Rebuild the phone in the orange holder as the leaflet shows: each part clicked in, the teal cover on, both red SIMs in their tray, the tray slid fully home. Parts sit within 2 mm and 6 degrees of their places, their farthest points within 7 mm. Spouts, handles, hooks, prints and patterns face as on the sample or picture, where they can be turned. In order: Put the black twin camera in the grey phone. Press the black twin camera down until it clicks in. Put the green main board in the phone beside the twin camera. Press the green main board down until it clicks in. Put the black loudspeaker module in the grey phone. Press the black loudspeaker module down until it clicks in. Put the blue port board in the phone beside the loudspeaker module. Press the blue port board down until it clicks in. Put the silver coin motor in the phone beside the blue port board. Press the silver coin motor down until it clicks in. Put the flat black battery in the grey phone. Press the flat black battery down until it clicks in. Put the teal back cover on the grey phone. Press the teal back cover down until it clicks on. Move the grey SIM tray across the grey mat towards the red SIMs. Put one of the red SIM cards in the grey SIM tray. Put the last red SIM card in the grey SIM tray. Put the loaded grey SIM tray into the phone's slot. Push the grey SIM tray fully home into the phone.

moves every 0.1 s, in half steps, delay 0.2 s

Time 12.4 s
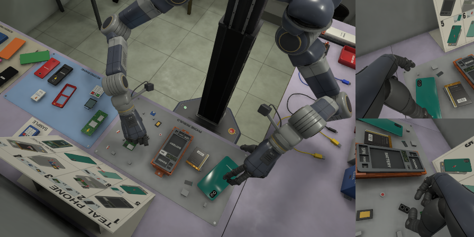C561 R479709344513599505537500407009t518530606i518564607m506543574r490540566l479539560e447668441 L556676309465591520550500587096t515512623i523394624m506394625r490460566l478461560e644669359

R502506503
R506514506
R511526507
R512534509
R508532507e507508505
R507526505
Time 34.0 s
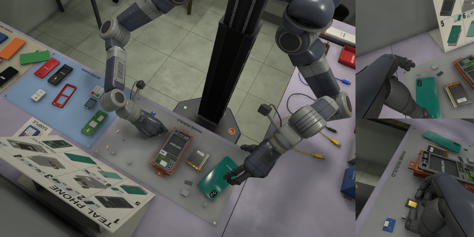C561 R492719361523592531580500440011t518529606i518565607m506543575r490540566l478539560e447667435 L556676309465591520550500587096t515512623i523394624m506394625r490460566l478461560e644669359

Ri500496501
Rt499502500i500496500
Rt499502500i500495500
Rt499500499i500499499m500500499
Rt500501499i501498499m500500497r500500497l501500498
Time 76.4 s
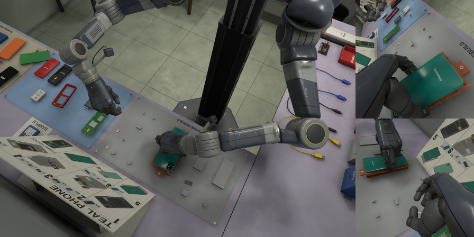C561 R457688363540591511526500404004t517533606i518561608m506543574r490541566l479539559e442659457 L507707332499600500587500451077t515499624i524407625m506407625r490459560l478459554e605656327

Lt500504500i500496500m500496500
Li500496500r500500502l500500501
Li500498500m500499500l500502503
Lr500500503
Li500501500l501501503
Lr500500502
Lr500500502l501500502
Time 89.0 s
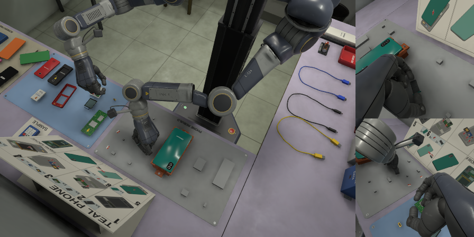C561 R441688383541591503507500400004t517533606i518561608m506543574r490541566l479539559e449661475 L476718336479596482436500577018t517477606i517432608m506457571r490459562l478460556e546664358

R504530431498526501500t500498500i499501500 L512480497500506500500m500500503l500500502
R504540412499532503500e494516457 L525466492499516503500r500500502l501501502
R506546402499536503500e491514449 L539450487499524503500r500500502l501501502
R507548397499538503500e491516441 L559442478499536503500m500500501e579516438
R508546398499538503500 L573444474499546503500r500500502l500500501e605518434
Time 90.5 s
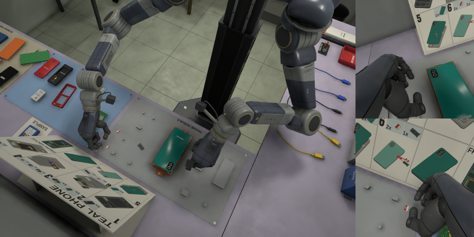C561 R442710337534592481452500412006t517532606i518562608m506543574r490541566l479539559e447668448 L524694319468594516544500590017t517476606i517431608m506457574r490459566l479461559e620679351

L594480462504564502500
L592484463504564502500
L581488469502560503500
L569490476502552503500
L548494484503538501500
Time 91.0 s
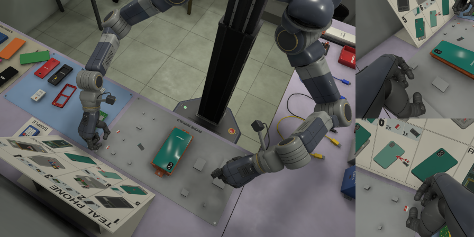C561 R442710337534592481452500412006t517532606i518562608m506543574r490541566l479539559e447668448 L550689309481592534587499550017t517476606i517431608m506457574r490459566l479461559e639667351

L532498491503524501500
L515500498500512500500
L505500501500504500500
hold
hold
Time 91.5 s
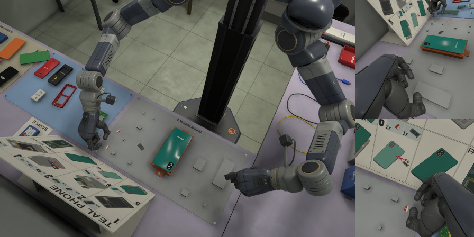C561 R442710337534592481452500412006t517532606i518562608m506543574r490541566l479539559e447668448 L560688305489591539596501527017t517476606i517431608m506457574r490459566l479461559e640662347

hold
hold
hold
R499498503 L498500501
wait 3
R503506501
R506514499
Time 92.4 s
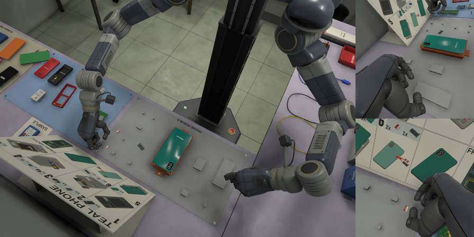C561 R442710337534592481452500412006t517532606i518562608m506543574r490541566l479539559e447668448 L560688305489591539596500527017t517476606i517431608m506457574r490459566l479461559e639662346

R513524495
R515532494
R513532495
R508526498
R504514500
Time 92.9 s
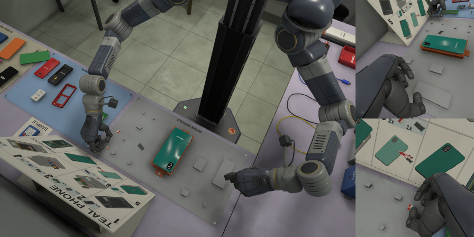C561 R444715336534592481452500412006t517532606i518562608m506543574r490541566l479539559e449670447 L560688305489591539596500527017t517476606i517431608m506457574r490459566l479461559e639662346

R501508502
hold
hold
Rt500504500i501496500
Ri501495500
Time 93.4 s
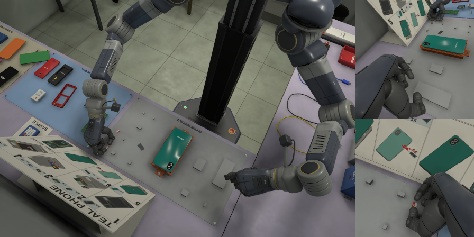C561 R445719335534592481452499412006t518532606i518562608m506543574r490541566l479539559e450672446 L560688305489591539596500527017t517476606i517431608m506457574r490459566l479461559e639662346

hold
R501502502t499503500i500495500
R501502502t500499500i500499499r500500499
Ri500499499m500500498r500500498l500500498
Rt500500499m500500497r500500497
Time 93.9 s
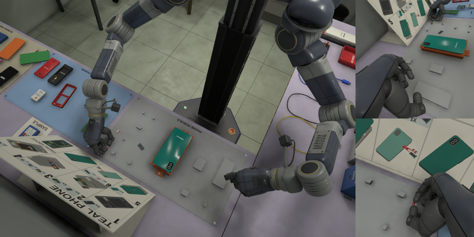C561 R445718335534592481452499412001t518534606i518558608m506543574r490541566l479539559e450672446 L560688305489591539596500527017t517476606i517431608m506457574r490459566l479461559e639662346

Rt500501500i500498500m500500497r500500497l500500498
Rm500500497l500500498
hold
hold
R502500503
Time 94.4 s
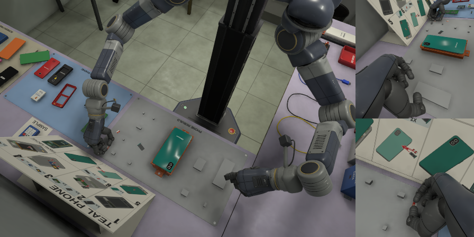C561 R445719335534592481452499412001t518534606i518557608m506544570r490541563l478539556e450672446 L560688305489591539596500527017t517476606i517431608m506457574r490459566l479461559e639662346

R504494502502502499500r500500499
R512480505502504499500
R524464505500508500500m500500501
R545456506500514500500r500500501l501500501e506504506 L502498503
R564454507500520500500e514514504
R579468509500526500500e530530496
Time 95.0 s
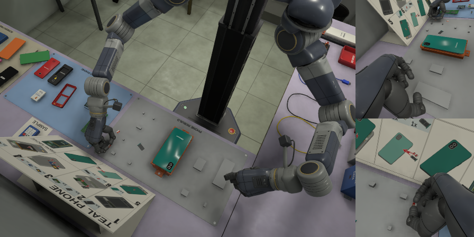C561 R448715335534592480449500414001t518534606i518557608m506543570r490540562l478539556e450672447 L560688305489591539596500527017t517476606i517431608m506457574r490459566l479461559e639662346

R587486510500530500500e545544490
R584502509500530500500m500500501e553546488
R571514507500526500500e552540486
R550516506500518500500e541528490
R531512505500510500500e527516494
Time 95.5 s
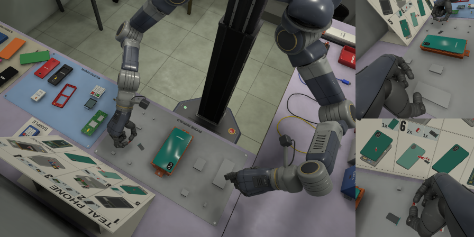C561 R468709337528592473430500428001t518534606i518557608m506543570r490540563l479539557e460681446 L560688305489591539596500527017t517476606i517431608m506457574r490459566l479461559e639662346

R514508504500506500500e511506496
hold
R499500503
hold
hold
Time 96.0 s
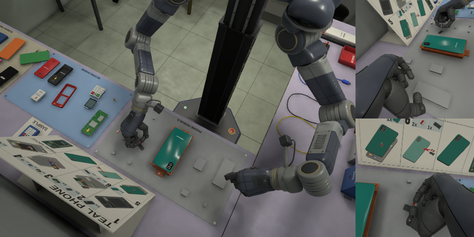C561 R476712337525592470423500436001t518534606i518557608m506543571r490540563l479539557e467685445 L560688305489591539596500527017t517476606i517431608m506457574r490459566l479461559e639662346

hold
R502506499
R506512494
R508520491500498500500
R508524491
R508522493
R505514497
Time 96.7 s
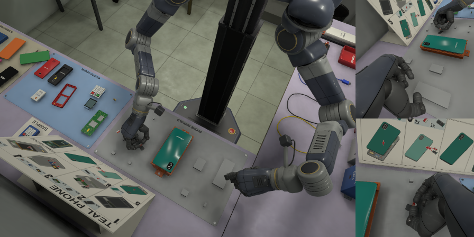C561 R476714336525592470424500435001t518534606i518557608m506543571r490540563l479539557e467686444 L560688305489591539596500527017t517476606i517431608m506457574r490459566l479461559e639662346

R501508502
hold
R499500503t500501500i500499500
Rt500499500i500501500
Rt500497501i500502500
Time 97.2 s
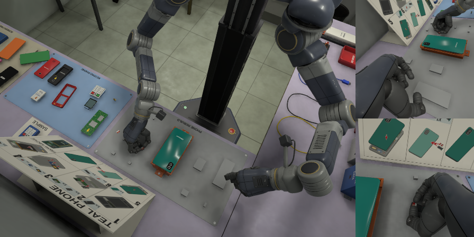C561 R477718335525592470424500435001t518534606i518557608m506543571r490540563l479539557e469686444 L560688305489591539596500527017t517476606i517431608m506457574r490459566l479461559e639662346

Rt500497500i500503500
Rt500499500i500503500m500500501r500500501l500500501
Rt500501500m500500502r500500502l500500502
Rm500500502r500500502
Rm500500502r500500502
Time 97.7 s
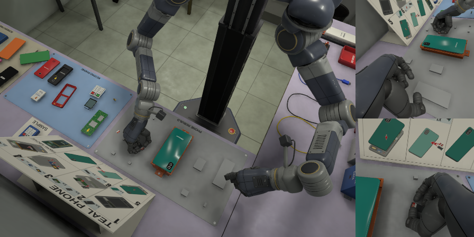C561 R477718335525592470424500435005t518532607i518560608m506543572r490540564l479539557e469686444 L560688305489591539596500527017t517476606i517431608m506457574r490459566l479461559e639662346

Rl500500501
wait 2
R499494503
R499490503501500502500
R496492498506500510500
R493496492514500520500
R492498491519500524500e471476443
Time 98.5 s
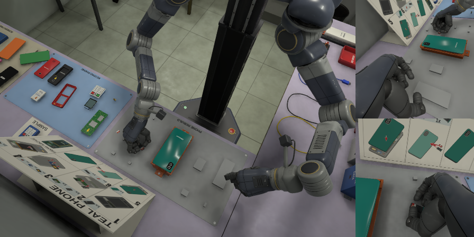C561 R477717335524593471424500435004t518533607i518561608m506543574r490540566l479539559e468686443 L560688305489591539596500527017t517476606i517431608m506457574r490459566l479461559e639662346

R492500491518502522500e475476445
R495504496509502516500
R498506501
R502508503
R499508503
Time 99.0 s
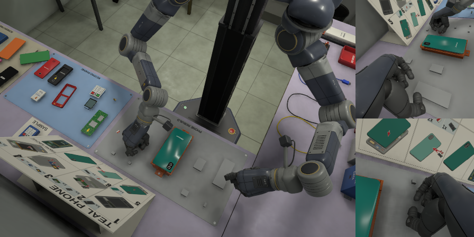C561 R475718333507598483424494436004t518533607i518561608m506543574r490540566l479539559e463682432 L560688305489591539596500527017t517476606i517431608m506457574r490459566l479461559e639662346

R499506503t499500500
hold
hold
hold
R499498503t499499501
R499490503
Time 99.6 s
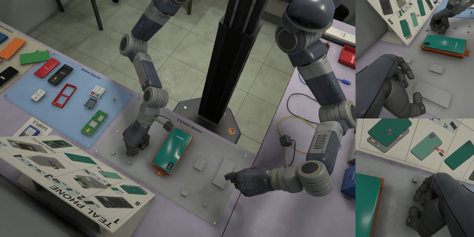C561 R475718333507598483424494435004t518533606i518561608m506543574r490540566l479539559e464682432 L560688305489591539596500527017t517476606i517431608m506457574r490459566l479461559e639662346

R496484505
R490478510499498498500t500499500i499501499
R475466524500498496500
R459458537499500494500e483494538
R441462553496500493500e485496562
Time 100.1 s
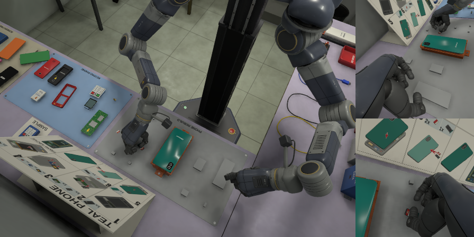C561 R474715334508598483424495435005t517532607i518561608m506543574r490540566l479539559e463682433 L560688305489591539596500527017t517476606i517431608m506457574r490459566l479461559e639662346

R427472565495498491500e492498581
R425488566497498490500e503500584
R433504560498498492500e508498574 L499498503
R452510544499500494500
R470508529498500497500
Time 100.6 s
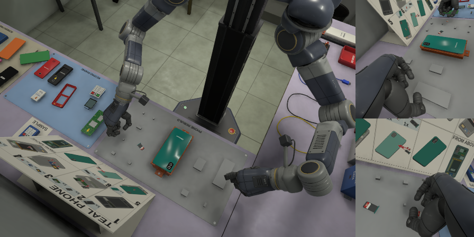C561 R457708349515597480425498434005t517532606i518562607m506543574r490540566l479539559e461681451 L560688305489591539596500527017t517476606i517431608m506457574r490459566l479461559e639662346

R486504512
R496502505
R499500503
hold
R501500502
R502506499
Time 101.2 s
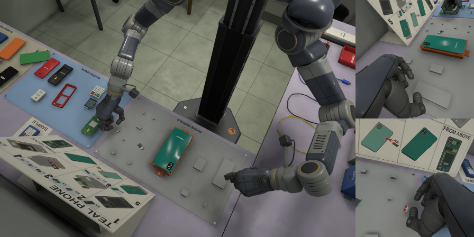C561 R451709354518596479425499434005t517532606i518562607m506543574r490540566l479539559e463681459 L560688305489591539596500527017t517476606i517431608m506457574r490459566l479461559e639662346

R503514498
R506526494
R508534493
R507532496
R503524498
R500516500
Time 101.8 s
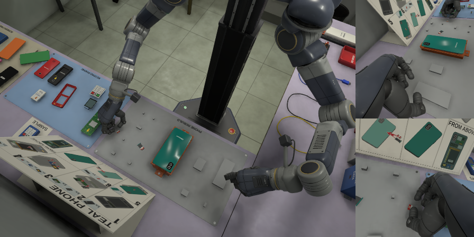C561 R452715353518596479425499434005t517532606i518562607m506543574r490540566l479539559e465683458 L560688305489591539596500527017t517476606i517431608m506457574r490459566l479461559e639662346

R501508502
Re495496499
R501502502
hold
Rt500503500i500496500
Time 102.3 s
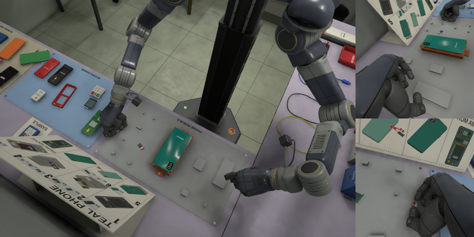C561 R452719352518596479425499434005t517533606i518562607m506543574r490540566l479539559e466684459 L560688305489591539596500527017t517476606i517431608m506457574r490459566l479461559e639662346

Rt500504500
Ri500495500
Ri500495500
Rt500498500i500499499
Rt500499500i500499499m500500498r500500498l500500499
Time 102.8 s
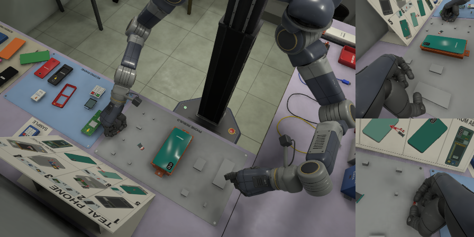C561 R452719352518596479425499434001t517535606i518559608m506543574r490540566l479539559e466684459 L560688305489591539596500527017t517476606i517431608m506457574r490459566l479461559e639662346

R499502503502500499500t500501499i500498499m500500497r500500497l500500498
Rl501500497
Rm500500498r500500498
hold
Rm500500499r500501499
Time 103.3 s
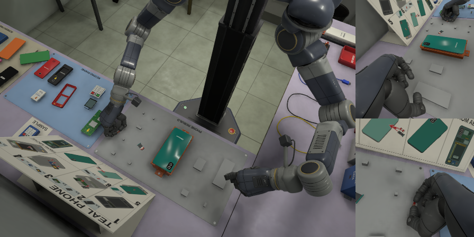C561 R452719352518596480425500434001t517534606i518558608m506543571r490540563l479539557e466683458 L560688305489591539596500527017t517476606i517431608m506457574r490459566l479461559e639662346

hold
R501498502
R504490500i500499500
R517476493t500501500
R530462485500502500500
R551456473m500500501r500500501
R567462461l500500501e487498443
R573478458e493500440
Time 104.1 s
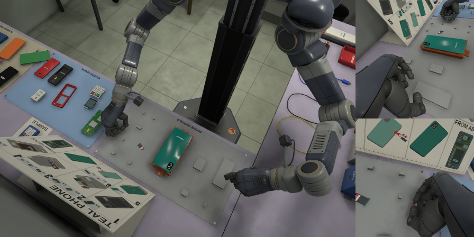C561 R456714350518596480424500435001t517534606i518558608m506543570r490541562l479539556e465683455 L560688305489591539596500527017t517476606i517431608m506457574r490459566l479461559e639662346

R566496462498502501500e501502446
R549508474e506504462
R530510485e505502476
R515506494
R504502500499500498500
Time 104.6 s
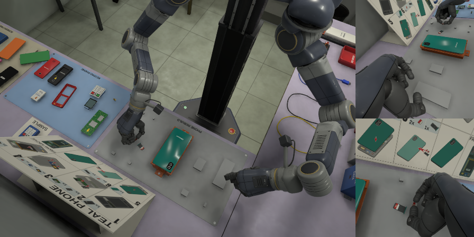C561 R472710340517596479424500436001t517534606i518558608m506543571r490541563l479539557e464684441 L560688305489591539596500527017t517476606i517431608m506457574r490459566l479461559e639662346

hold
hold
hold
R501506502500502500500
R502514499
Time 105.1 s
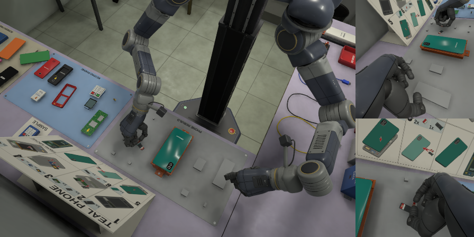C561 R474711339518596479423500436001t517534606i518558608m506543571r490541563l479539557e465684440 L560688305489591539596500527017t517476606i517431608m506457574r490459566l479461559e639662346

R505522497500502500500
R505526497500502500500
R503524498
R502516499
R501508502
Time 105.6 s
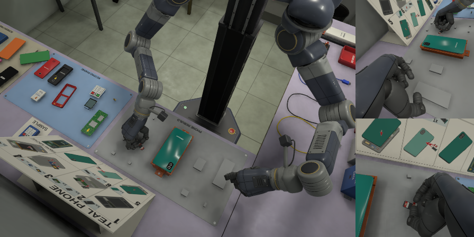C561 R475716338517596479422500437001t517534606i518558608m506543571r490541563l479539557e466685440 L560688305489591539596500527017t517476606i517431608m506457574r490459566l479461559e639662346

hold
R499500503
Rt500499500i500501500
Rt500497500i500502500
Ri500503500
Rt500499500m500500502r500500501l500500501
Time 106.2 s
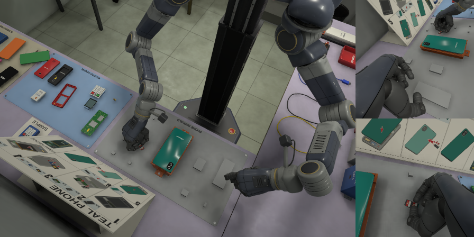C561 R475718337517596479422500437001t517534606i518558608m506543571r490541563l479539557e467686440 L560688305489591539596500527017t517476606i517431608m506457574r490459566l479461559e639662346

Rr500500502l500500502
Rm500500502
Rm500500502
Rr500499501
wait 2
R501494502
R501490502
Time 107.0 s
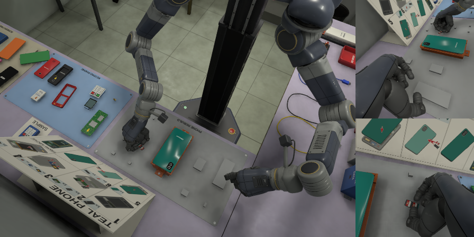C561 R475718337517596479422500437004t517533606i518561608m506543574r490540566l479539559e467686440 L560688305489591539596500527017t517476606i517431608m506457574r490459566l479461559e639662346

R495492499501502506500
R490496494505502513500
R489498493506500515500
R490502494505500513500e484486477
R494504497
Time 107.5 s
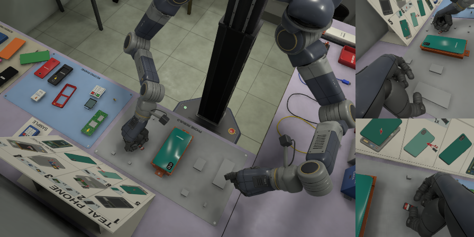C561 R474717336511598481422497438004t517532606i518561608m506543574r490540566l479539559e466685438 L560688305489591539596500527017t517476606i517431608m506457574r490459566l479461559e639662346

R498506501501500502500
R500508504
R500508504
R499506503
Rt500500501
